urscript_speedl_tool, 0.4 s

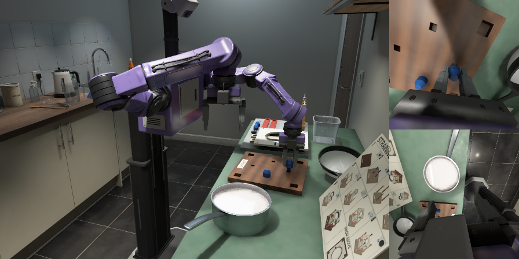R 82 275 828, 0 100 0, -99 0 14, 94. L 374 514 1064, 0 100 0, 96 0 -27, 28. Base. Camera 578, -1 32 95, 100 2 0

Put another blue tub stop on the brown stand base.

speedl(in_tool([0.000, 0.000, 0.000, 0.00, 0.00, 0.00]), a=5) # right
rq_move(0) # right
speedl(in_tool([0.000, 0.001, 0.035, 0.00, 0.00, 0.00]), a=5) # left
rq_move(255) # left
set_base([0.000, 0.000, 0.000])
